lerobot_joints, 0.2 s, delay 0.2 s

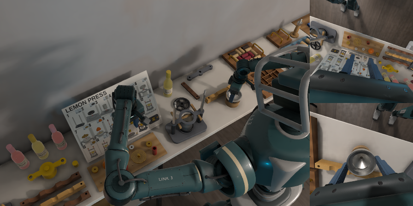R joints 71 51 -98 98 73 -70 23, 438 -255 68, 0 0 -100, -48 88 -1, 79. L joints 122 73 -113 110 101 -94 41, 401 360 331, 1 0 -100, -8 100 0, 40. Torso joints 484. Base. Camera -160 587 1321, 50 -30 -81, -53 -85 -1
{"right_j1.pos": 70.6, "right_j2.pos": 51.2, "right_j3.pos": -97.9, "right_j4.pos": 98.4, "right_j5.pos": 73.5, "right_j6.pos": -69.5, "right_j7.pos": 22.7, "right_grip.pos": 72, "left_j1.pos": 122.4, "left_j2.pos": 72.9, "left_j3.pos": -112.7, "left_j4.pos": 110.2, "left_j5.pos": 101.4, "left_j6.pos": -94.4, "left_j7.pos": 40.6, "left_grip.pos": 36, "t1.pos": 483.7, "forward.pos": 0.0, "left.pos": 0.0, "turn_left.pos": 0.0}

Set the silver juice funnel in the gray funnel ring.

{"right_j1.pos": 79.5, "right_j2.pos": 51.3, "right_j3.pos": -94.9, "right_j4.pos": 105.7, "right_j5.pos": 80.0, "right_j6.pos": -79.3, "right_j7.pos": 26.7, "right_grip.pos": 62, "left_j1.pos": 122.5, "left_j2.pos": 72.9, "left_j3.pos": -112.7, "left_j4.pos": 110.2, "left_j5.pos": 101.4, "left_j6.pos": -94.5, "left_j7.pos": 40.6, "left_grip.pos": 36, "t1.pos": 483.6, "forward.pos": 0.0, "left.pos": 0.2, "turn_left.pos": 0.0}
